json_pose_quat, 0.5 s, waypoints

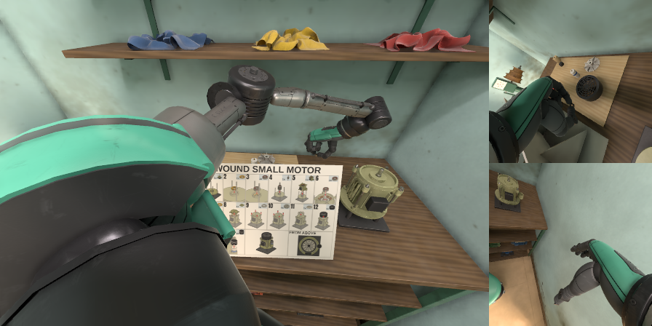R 259 -376 481, 0 0 -100, 99 14 0, 96, tips 15 -12 123, 21 106 124, 4 106 125, -13 107 122, -28 104 102. L 526 351 215, -8 1 -100, 25 -97 -3, 0, tips 18 -35 106, 19 -56 108, 7 -45 63, -10 -43 56, -22 -42 51. Base. Head 57 39. Camera 50 72 589, 42 65 -63, 84 -55 -1
{"right": {"position": [0.259, -0.376, 0.481], "rotation": [0.001, 0.657, 0.754, 0.002], "gripper": 0.096, "thumb": [0.015, -0.012, 0.123], "index": [0.021, 0.106, 0.124], "middle": [0.004, 0.106, 0.125], "ring": [-0.013, 0.107, 0.122], "little": [-0.028, 0.104, 0.102]}, "left": {"position": [0.526, 0.351, 0.215], "rotation": [0.011, -0.991, -0.127, 0.039], "gripper": 0.000, "thumb": [0.018, -0.035, 0.106], "index": [0.019, -0.056, 0.108], "middle": [0.007, -0.045, 0.063], "ring": [-0.010, -0.043, 0.056], "little": [-0.022, -0.042, 0.051]}, "base": [0.000, 0.000, 0.000], "head": [0.993, 0.681]}

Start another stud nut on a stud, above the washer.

{"left": {"position": [0.565, 0.242, 0.245], "rotation": [0.010, -0.997, -0.074, 0.036], "thumb": [0.018, -0.040, 0.104], "index": [0.019, -0.052, 0.106], "ring": [-0.011, -0.042, 0.056]}, "head": [0.992, 0.681]}
